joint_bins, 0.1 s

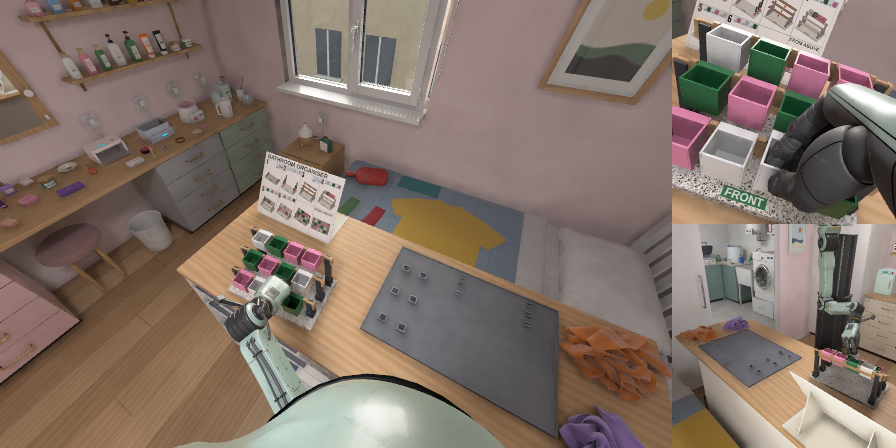R joints -59 -1 109 -31 -75 73, 421 387 130, 12 33 -94, 98 -16 7, 0, tips 19 47 148, 30 63 150, 8 64 150, -13 51 67. Torso joints 803. Base. Camera 105 28 934, 64 24 -73, 35 -94 0

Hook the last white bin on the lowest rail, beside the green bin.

128 128 126 126 131 129 0 128 128 128 128 128 128 128 128 128 128 128 128 128 128 128 128
